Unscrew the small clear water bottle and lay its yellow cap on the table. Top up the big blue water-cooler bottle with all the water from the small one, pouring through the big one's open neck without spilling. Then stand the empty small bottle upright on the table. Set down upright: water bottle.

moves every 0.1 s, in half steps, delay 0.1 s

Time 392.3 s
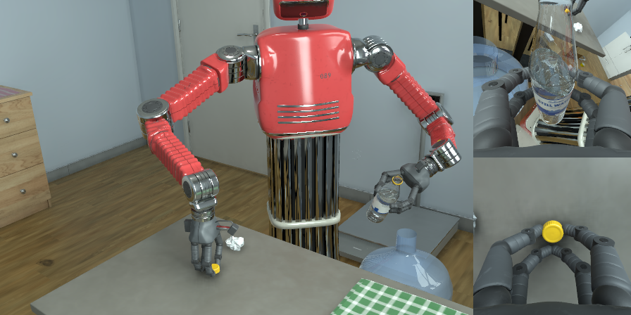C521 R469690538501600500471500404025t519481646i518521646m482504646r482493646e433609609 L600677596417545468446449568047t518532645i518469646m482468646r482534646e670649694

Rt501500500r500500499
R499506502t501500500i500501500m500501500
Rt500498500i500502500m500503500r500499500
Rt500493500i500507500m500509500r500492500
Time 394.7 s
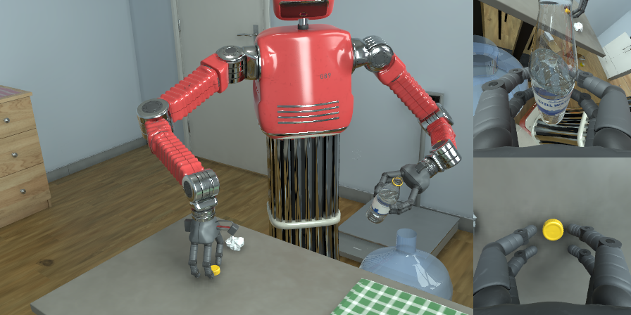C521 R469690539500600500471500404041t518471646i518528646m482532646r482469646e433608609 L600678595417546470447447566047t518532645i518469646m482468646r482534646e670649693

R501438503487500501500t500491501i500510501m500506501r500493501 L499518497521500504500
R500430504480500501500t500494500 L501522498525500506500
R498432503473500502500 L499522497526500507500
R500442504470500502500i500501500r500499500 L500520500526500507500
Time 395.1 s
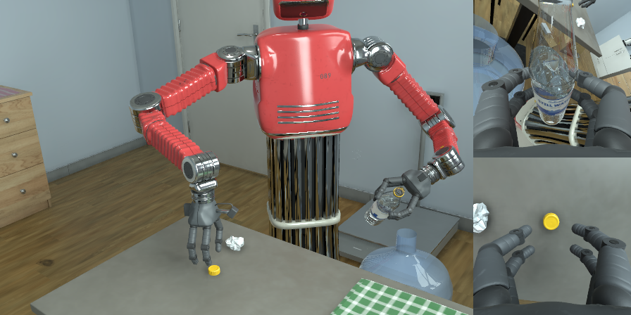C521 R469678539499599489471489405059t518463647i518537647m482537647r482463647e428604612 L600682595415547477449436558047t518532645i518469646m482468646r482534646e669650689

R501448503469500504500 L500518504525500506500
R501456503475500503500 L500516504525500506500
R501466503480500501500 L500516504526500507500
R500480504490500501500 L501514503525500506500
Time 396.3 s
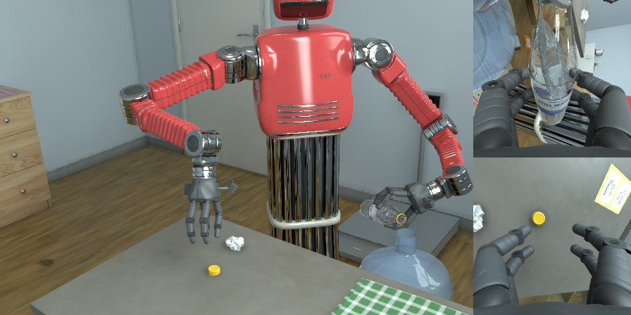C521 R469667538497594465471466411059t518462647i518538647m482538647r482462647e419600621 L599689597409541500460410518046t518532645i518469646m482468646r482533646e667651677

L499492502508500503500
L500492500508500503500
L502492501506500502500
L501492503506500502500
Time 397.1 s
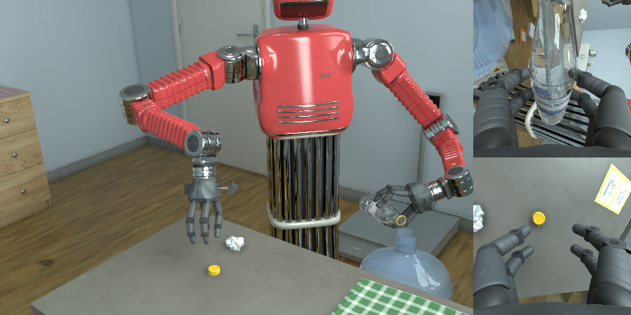C521 R469667538497594465471466411059t518462647i518538647m482538647r482462647e419600621 L599687597408538504462408509046t518531645i518469646m482468646r482533646e667651675

L499494502503500502500
L499494502503500502500
L500494500504500500500
L502494501
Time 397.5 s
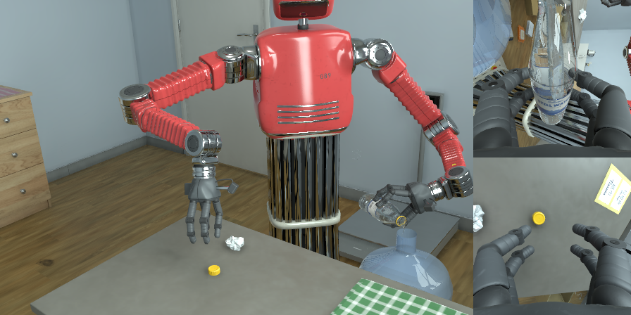C521 R469667538497594465471466411059t518462647i518538647m482538647r482462647e419600621 L599687597407537505463407506046t518531645i518469646m482468646r482533646e667651675

L502494501503500502500
L499492502503500502500
L499492502504500500500
hold
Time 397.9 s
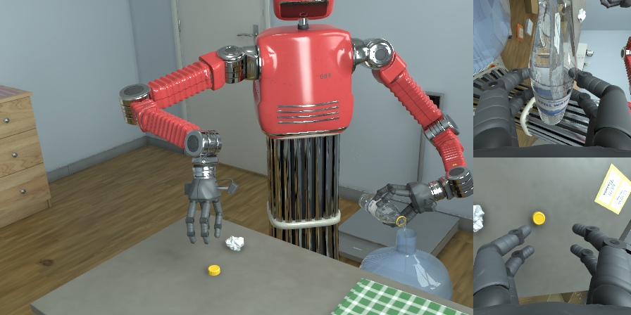C521 R469667538497594465471466411059t518462647i518538647m482538647r482462647e419600621 L599686597407537506463407503046t518531645i518469646m482468646r482533646e667651674

L502494501503500502500
L500492500503500502500
L500492500504500500500
hold
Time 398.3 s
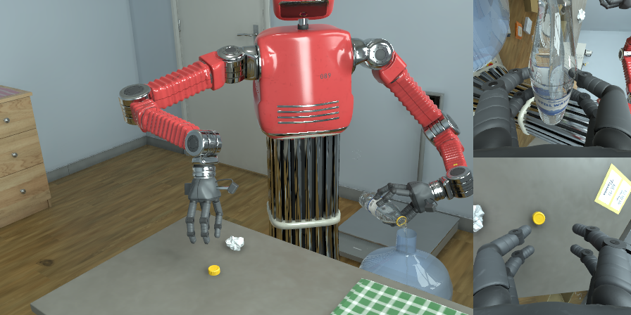C521 R469667538497594465471466411059t518462647i518538647m482538647r482462647e419600621 L599685597407536506464407502046t518531645i518469646m482468646r482533646e667651673

L501494503503500502500
L501494503503500502500
L500494500504500500500
L500492500
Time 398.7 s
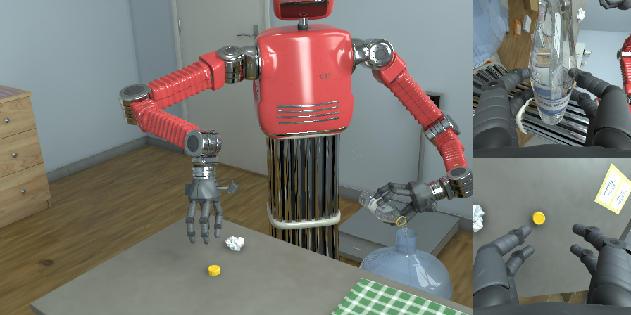C521 R469667538497594465471466411059t518462647i518538647m482538647r482462647e419600621 L599685597407535507465406499046t518531645i518469646m482468646r482533646e667651673

L500492500502500501500
L500494500503500502500
L500494500
L499492502504500500500
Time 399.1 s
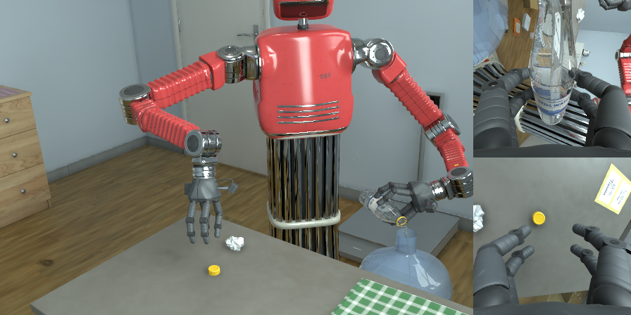C521 R469667538497594465471466411059t518462647i518538647m482538647r482462647e419600621 L599684597406534508466406497046t518531645i518469646m482468646r482533646e667651672

L501492503504500500500
hold
hold
L500496500
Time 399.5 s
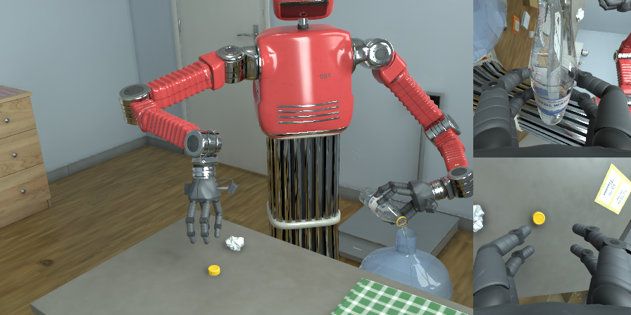C521 R469667538497594465471466411059t518462647i518538647m482538647r482462647e419600621 L599684597406534509466406495046t518531645i518469646m482468646r482533646e667651672

hold
hold
hold
hold
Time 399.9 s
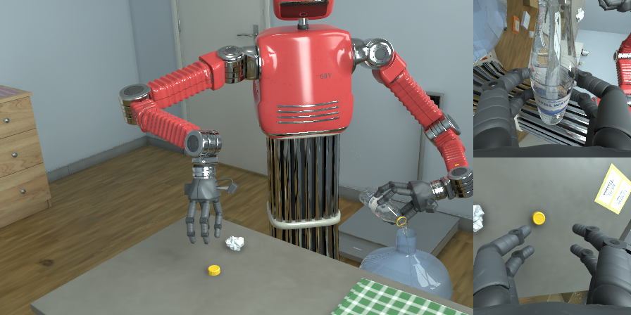C521 R469667538497594465471466411059t518462647i518538647m482538647r482462647e419600621 L599684597406534509466406495046t518531645i518469646m482468646r482533646e667651672

hold
hold
L499494502502500501500
hold
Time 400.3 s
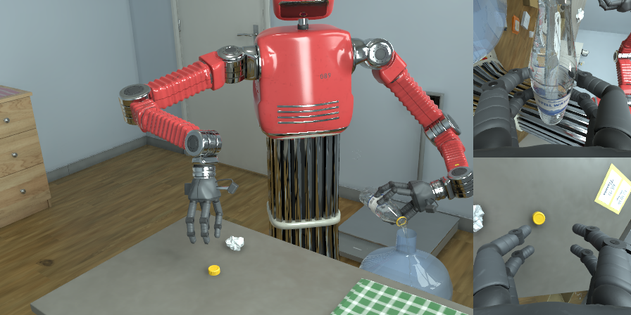C521 R469667538497594465471466411059t518462647i518538647m482538647r482462647e419600621 L599684597406534509466406495046t518531645i518469646m482468646r482533646e667651672

L502494501504500500500
L502494501504500500500
L500494500504500500500
L500494500
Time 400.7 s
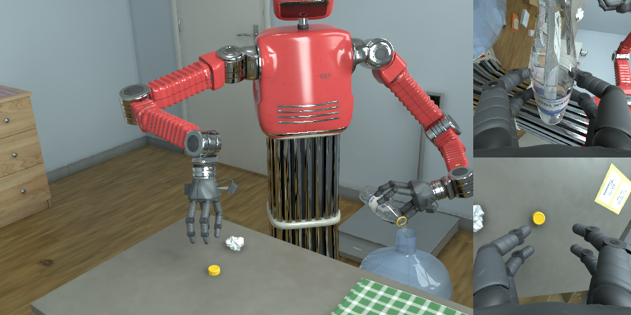C521 R469667538497594465471466411059t518462647i518538647m482538647r482462647e419600621 L599683597406533510466406492046t518531645i518469646m482468646r482533646e667651671

L500494500503500502500
L502494501
L500494500503500502500
L500492500
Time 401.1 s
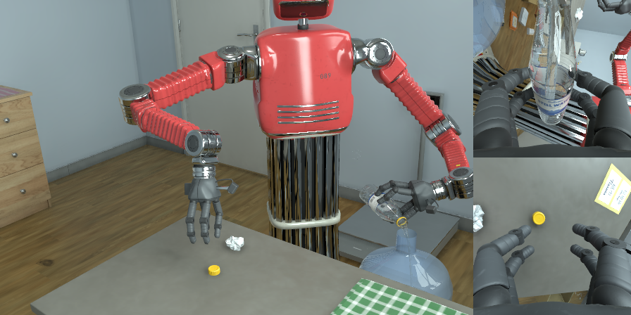C521 R469667538497594465471466411059t518462647i518538647m482538647r482462647e419600621 L599682597406531511468406490046t518531645i518469646m482468646r482533646e667651671

L499492502504500500500
hold
L502494501503500499500
L500494500502500501500
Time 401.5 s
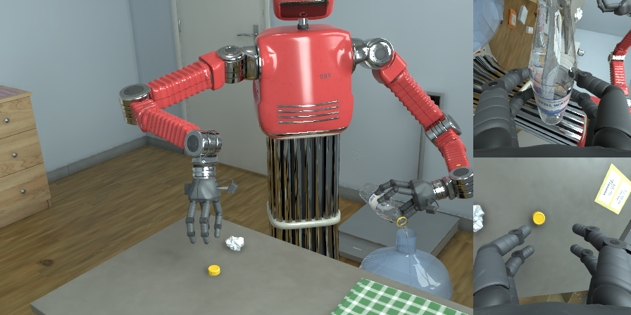C521 R469667538497594465471466411059t518462647i518538647m482538647r482462647e419600621 L599681597406531511468406488046t518531645i518469646m482468646r482533646e667650670

L500494500503500502500
L500494500
L500494500503500499500
L500494500504500500500
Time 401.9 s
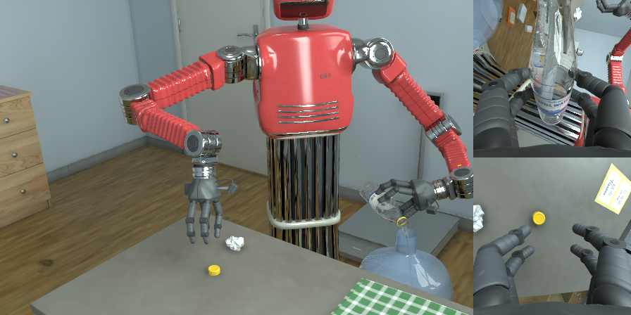C521 R469667538497594465471466411059t518462647i518538647m482538647r482462647e419600621 L599681597405530512468406485046t518531645i518469646m482468646r482533646e667650670

L500494500
L500494500503500502500
L499492502503500502500
L501494503504500500500
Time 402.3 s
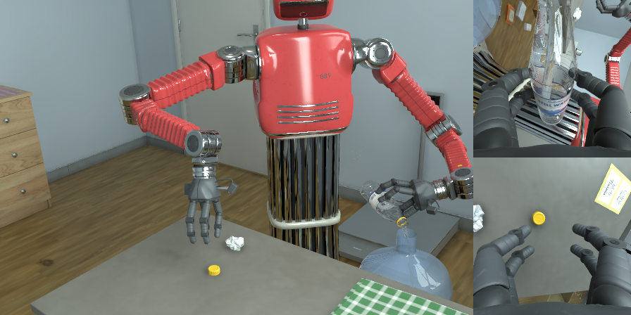C521 R469667538497594465471466411059t518462647i518538647m482538647r482462647e419600621 L599680596405528513470406483046t518531645i518469646m482468646r482533646e667650669

L502494501504500500500
hold
L500494500503500502500
L500492500504500500500
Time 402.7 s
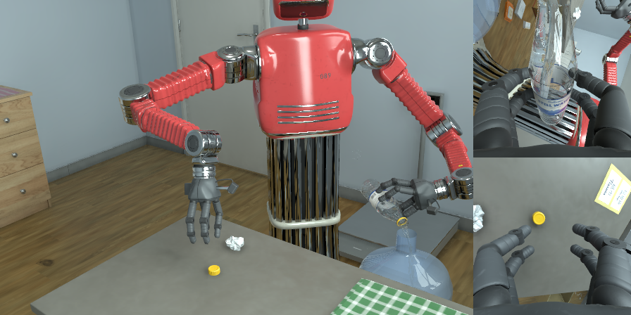C521 R469667538497594465471466411059t518462647i518538647m482538647r482462647e419600621 L599679596405527514470407480046t518531645i518469646m482468646r482533646e667650669

L500492500504500500500
L500492500504500500500
L500492500503500502500
L501492498503500502500
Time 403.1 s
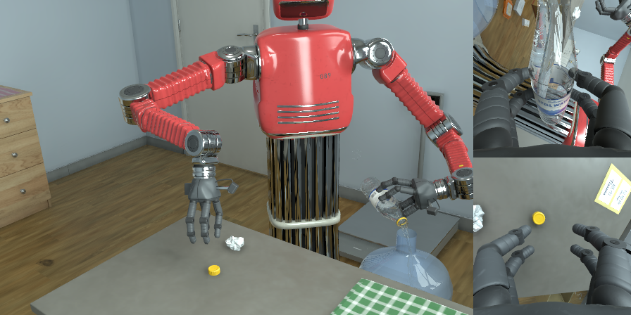C521 R469667538497594465471466411059t518462647i518538647m482538647r482462647e419600621 L599679596405527515471407477046t519531645i518469646m482468646r482533646e667650668

L501492498506500502500
L501492498506500502500
L501492498506500502500
L501490498506500502500
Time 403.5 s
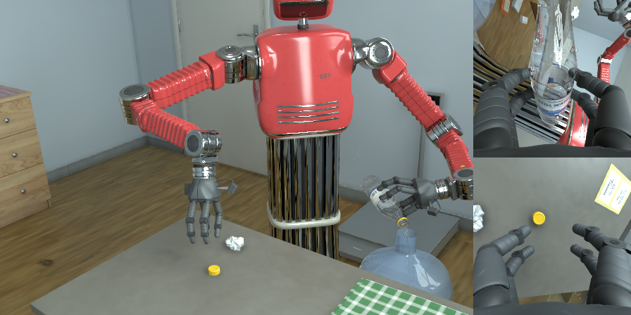C521 R469667538497594465471466411059t518462647i518538647m482538647r482462647e419600621 L599677596404525516472408473046t519531645i518469646m482468646r482533646e667650667

L501490498508500503500
L500488496509500504500
L500488496511500502500
L500488496511500502500
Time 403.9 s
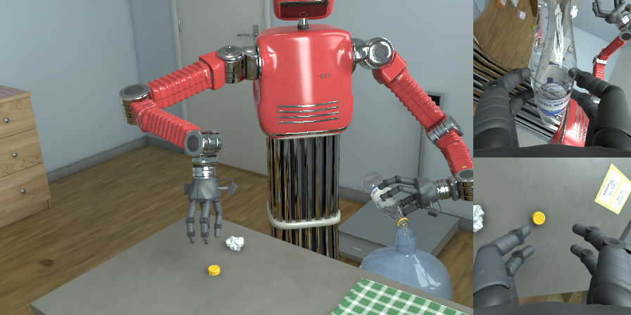C521 R469667538497594465471466411059t518462647i518538647m482538647r482462647e419600621 L600675594404521517474410466046t519531645i518469646m482468646r482533646e667650665

L503486495512500503500
L502484494514500504500
L501484491516500505500
L502484489516500505500
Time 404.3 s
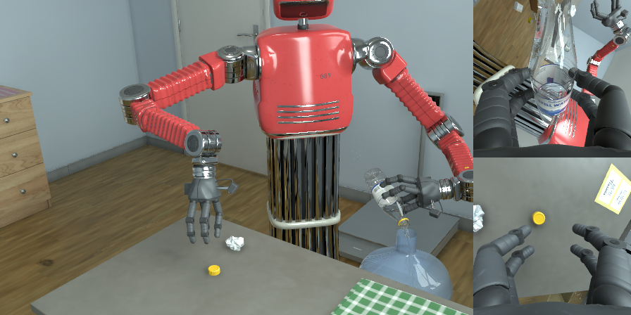C521 R469667538497594465471466411059t518462647i518538647m482538647r482462647e419600621 L600673593403517519476412458046t519531645i518469646m482468646r482533646e666649663

L505482489518500505500
L503480488520500506500
L504480486522500507500
L505482484522500507500
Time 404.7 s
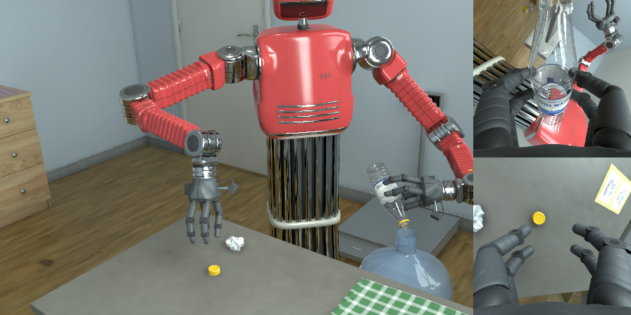C521 R469667538497594465471466411059t518462647i518538647m482538647r482462647e419600621 L601669591403510521479418446046t519531645i518469646m482468646r482533646e665649659

L505482484523500505500
L503482485520500506500
L501488491512500503500
L501494498
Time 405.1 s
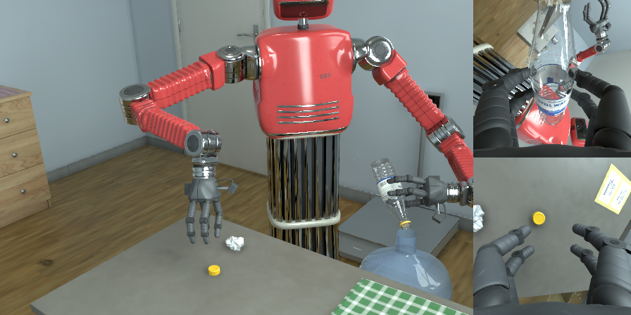C521 R469667538497594465471466411059t518462647i518538647m482538647r482462647e419600621 L602666587403503522483427433046t519531645i518469646m482468646r482533646e663648654

hold
hold
hold
hold
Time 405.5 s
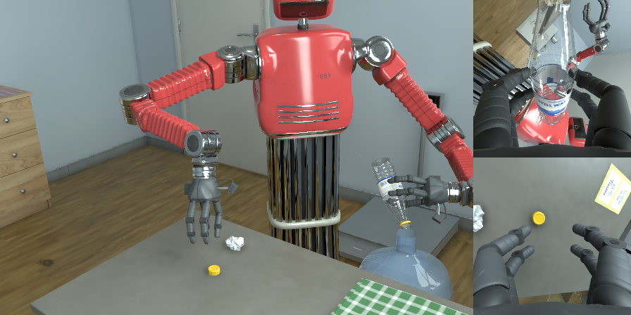C521 R469667538497594465471466411059t518462647i518538647m482538647r482462647e419600621 L602666587403503522483428433046t519531645i518469646m482468646r482533646e663648654

hold
L501498503
hold
hold
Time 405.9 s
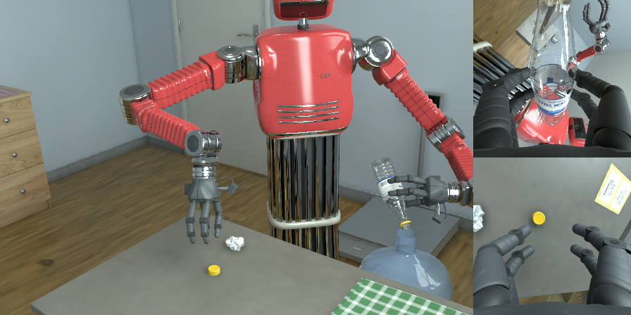C521 R469667538497594465471466411059t518462647i518538647m482538647r482462647e419600621 L602666587403503522483428433046t519531645i518469646m482468646r482533646e664648655

L499498502
hold
hold
hold
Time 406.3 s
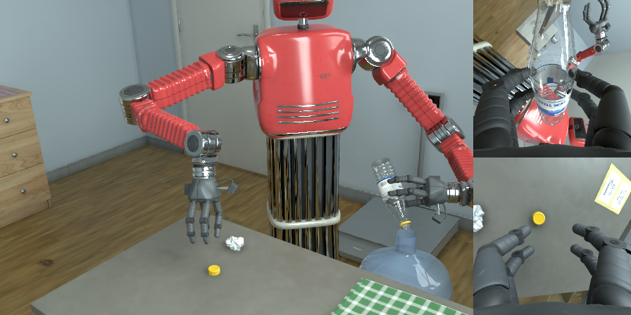C521 R469667538497594465471466411059t518462647i518538647m482538647r482462647e419600621 L602666587403503522483427433046t519531645i518469646m482468646r482533646e664648655

hold
L500496500502500501500
L502490494509500504500
L503486488517500506500
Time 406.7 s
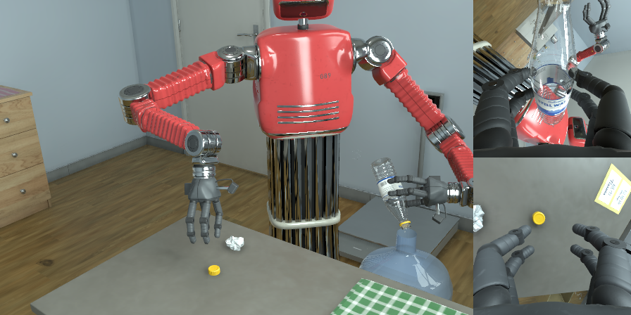C521 R469667538497594465471466411059t518462647i518538647m482538647r482462647e419600621 L602665586403501522483429431046t519531645i518469646m482468646r482533646e663648654

L505484484522500507500
L504486486520500506500
L502490489512500503500
L499496497504500500500
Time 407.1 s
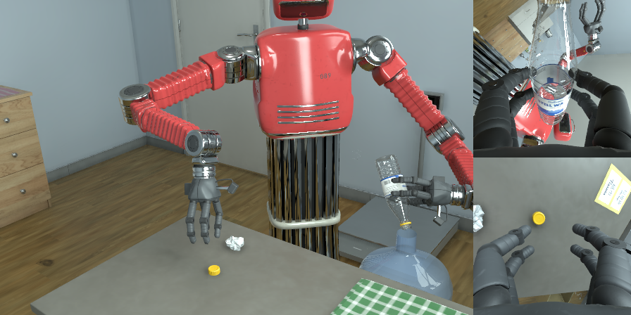C521 R469667538497594465471466411059t518462647i518538647m482538647r482462647e419600621 L603663583403494522486438423046t519531645i518469646m482468646r482533646e662648651

hold
hold
L500498507494500498500
L499500513486500496500
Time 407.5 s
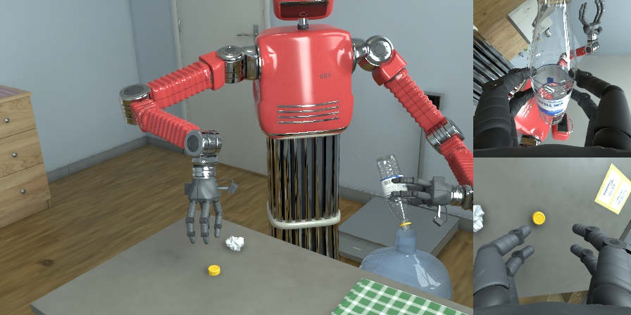C521 R469667538497594465471466411059t518462647i518538647m482538647r482462647e419600621 L603663584403495522486438423046t519531645i518469646m482468646r482533646e662648651

L495504518474500493500
L494506525468500491500
L493506526464500489500e511504531
L491504525464500489500
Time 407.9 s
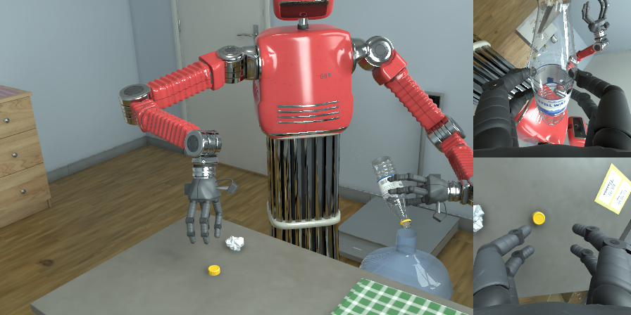C521 R469667538497594465471466411059t518462647i518538647m482538647r482462647e419600621 L602665588403504522482425436046t519531645i518469646m482468646r482533646e664648654

L489502521463502491500
L487498516463502491500
L482492505465500492500
L478486498464502493500
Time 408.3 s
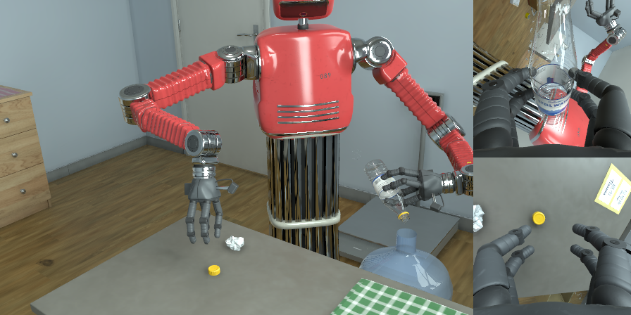C521 R469667538497594465471466411059t518462647i518538647m482538647r482462647e419600621 L598665591404519519475411462046t519531645i518469646m482468646r482533646e666648661

L473480490462502492500
L471476482462502492500
L469474478464502493500
L467476477464502493500
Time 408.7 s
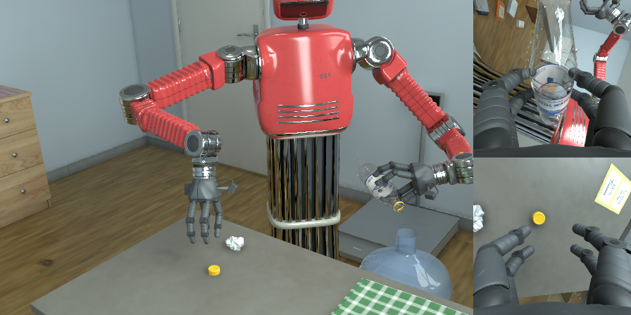C521 R469667538497594465471466411059t518462647i518538647m482538647r482462647e419600621 L592662587405528515470405488046t519531645i518469646m482468646r482533646e666648659

L464476475462502492500
L462478473464502493500
L457482470464502493500
L452486467462500492500
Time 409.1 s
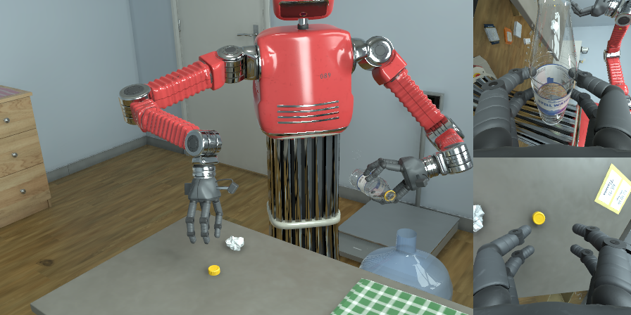C521 R469667538497594465471466411059t518462647i518538647m482538647r482462647e419600621 L584658581407536507465407515046t519531645i518469646m482468646r482533646e662649654

L447490464462500492500
L445492460462502492500
L442496458464502493500
L442496458464502493500
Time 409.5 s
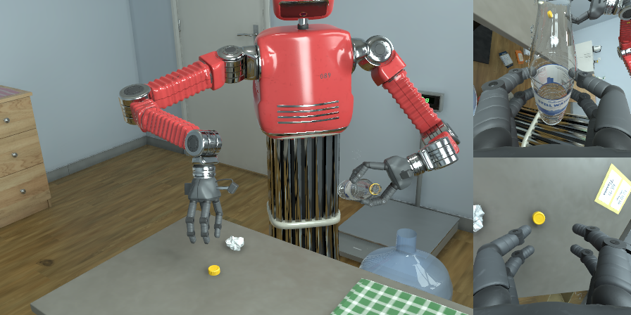C521 R469667538497594465471466411059t518462647i518538647m482538647r482462647e419600621 L574657573409541499461416537046t519531645i518469646m482468646r482533646e658650649

L442496458461502494500
L442496458461500494500
L442498458464500493500
L439498458464500493500e454508472
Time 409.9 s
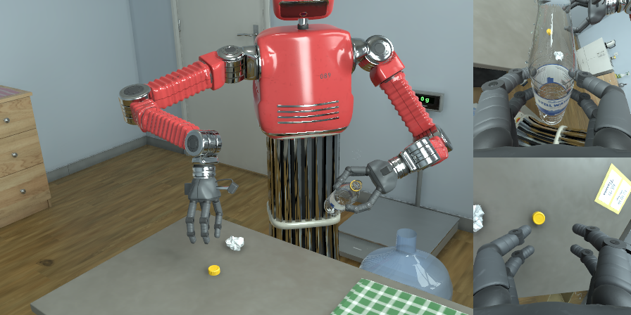C521 R469667538497594465471466411059t518462647i518538647m482538647r482462647e419600621 L559657562411544487458433562046t519531645i518469646m482468646r482533646e647652641

L441496459462502492500e452508474
L442496458462502492500
L442498458462500492500
L442498458464500493500
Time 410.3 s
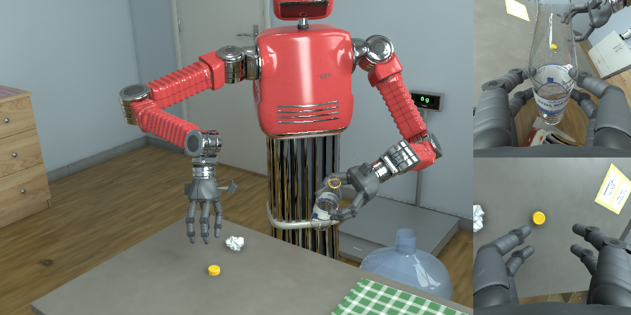C521 R469667538497594465471466411059t518462647i518538647m482538647r482462647e419600621 L546657552413543476456455578046t519531645i518469646m482468646r482533646e637653635

L441498459464502493500
L443498459464500493500
L447508461462500492500
L456520469462502492500
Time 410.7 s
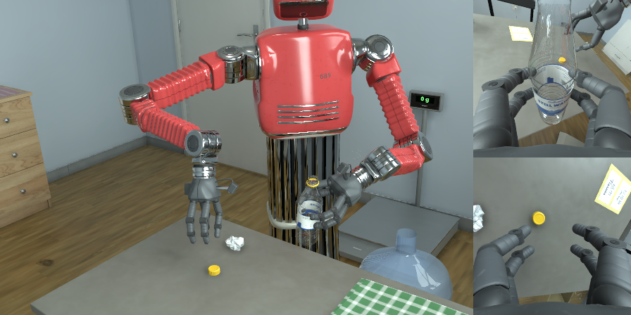C521 R469667538497594465471466411059t518462647i518538647m482538647r482462647e419600621 L535657544414540467456477587046t519531645i518469646m482468646r482533646e630652631

L473538483466502494500
L489552495472500496500
L497548501483500496500
L500530500
